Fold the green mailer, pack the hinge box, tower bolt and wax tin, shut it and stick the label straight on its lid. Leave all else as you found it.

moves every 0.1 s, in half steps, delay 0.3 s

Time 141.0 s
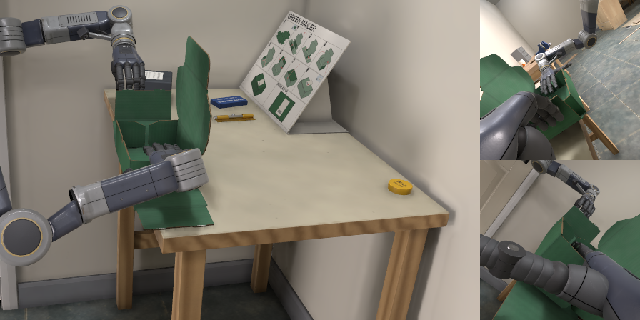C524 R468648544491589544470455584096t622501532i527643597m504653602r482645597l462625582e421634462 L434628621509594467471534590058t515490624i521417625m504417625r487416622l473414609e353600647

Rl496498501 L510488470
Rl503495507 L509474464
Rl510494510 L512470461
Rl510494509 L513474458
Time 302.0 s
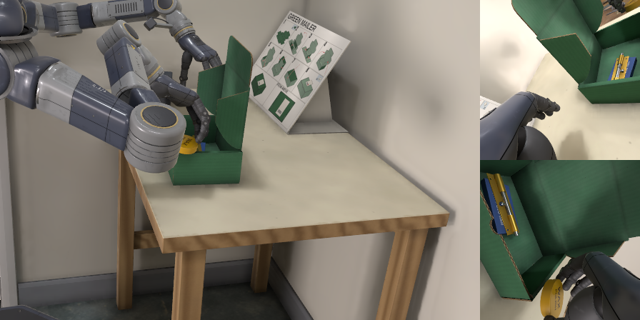C524 R478619551524587458587500550047t515517624i521580626m504576625r487572622l472574609e474587489 L483619642511599492421514560096t515512623i521396625m504394625r487393622l472396602e384589675

R534504536497502497500e501452534
R519502516e500472511
R506500504
hold
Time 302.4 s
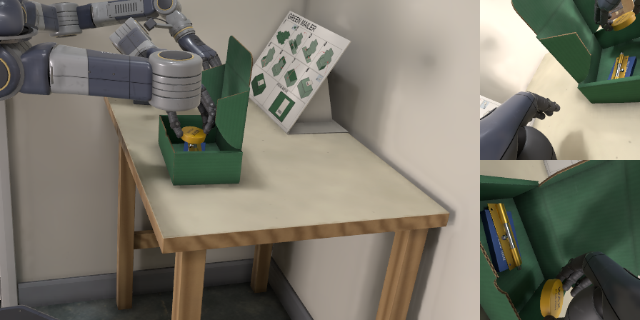C524 R485620566525584453588500547047t515516624i521580626m504576625r487572622l472574609e476572503 L483618642511599491421514560096t515512623i521396625m504394625r487393622l472396602e384589675

hold
hold
hold
R499500496
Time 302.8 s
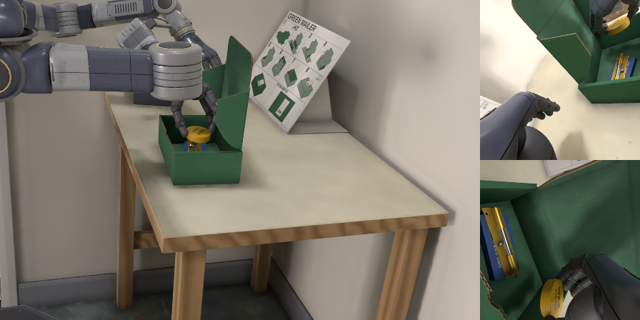C524 R486620566525585453588500548047t515516624i521580626m504576625r487572622l472574609e476570504 L482618642511599491421514560096t515512623i521396625m504394625r487393622l472396602e384589675

R500500494
hold
hold
Rt503520496
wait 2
